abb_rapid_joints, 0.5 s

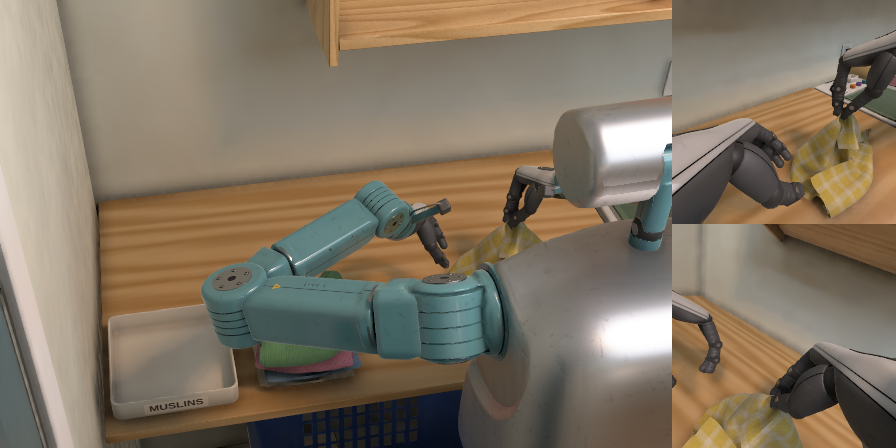R joints 62 28 -63 121 32 -83 77, 475 -16 163, 5 34 -94, 99 9 9, 0, tips 14 38 125, 21 47 125, 5 48 125. L joints 64 57 -69 123 61 -53 69, 444 116 131, -18 -52 -84, -98 15 12, 34, tips 15 -22 124, 21 -71 125, 4 -71 125. Torso joints 331. Base. Camera -742 553 1234, 75 -16 -64, -20 -98 1
T_ROB_R: MoveAbsJ [62.1,28.3,-62.5,121.3,32.0,-82.9,77.0], vmax, fine, tool0;
T_ROB_R: g_MoveTo 0.0;
T_ROB_R: Set_thumb [14.0,38.3,124.6];
T_ROB_R: Set_index [21.2,47.0,124.5];
T_ROB_R: Set_middle [5.3,47.8,125.5];
T_ROB_L: MoveAbsJ [64.0,56.9,-68.7,122.6,60.9,-52.7,69.5], vmax, fine, tool0;
T_ROB_L: g_MoveTo 33.8;
T_ROB_L: Set_thumb [15.4,-22.4,124.5];
T_ROB_L: Set_index [21.0,-71.4,125.3];
T_ROB_L: Set_middle [4.2,-71.1,125.2];
Set_torso [330.5];
Set_base [0.0,0.0,0.0];

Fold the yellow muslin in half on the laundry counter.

T_ROB_R: MoveAbsJ [62.2,28.3,-62.4,121.4,32.1,-83.0,77.0], vmax, fine, tool0;
T_ROB_R: Set_thumb [19.7,73.0,107.2];
T_ROB_R: Set_index [17.9,25.9,112.8];
T_ROB_R: Set_middle [4.9,36.4,118.7];
T_ROB_L: MoveAbsJ [69.2,42.4,-75.0,111.4,62.8,-64.0,69.3], vmax, fine, tool0;
T_ROB_L: g_MoveTo 34.0;
T_ROB_L: Set_thumb [15.6,-21.8,124.7];
T_ROB_L: Set_index [21.1,-71.0,125.7];
T_ROB_L: Set_middle [4.1,-71.9,126.0];
Set_torso [329.5];
